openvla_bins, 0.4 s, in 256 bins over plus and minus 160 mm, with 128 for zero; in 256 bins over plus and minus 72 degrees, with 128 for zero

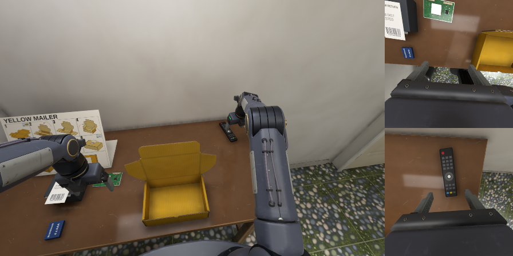R 234 -5 946, -7 53 85, 96 -21 21, 80. L -332 208 573, 0 71 71, 99 -10 10, 100. Base. Camera 766, 0 -71 -71

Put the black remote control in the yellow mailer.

128 128 138 128 128 128 185 128 128 128 128 128 128 233 128 128 128
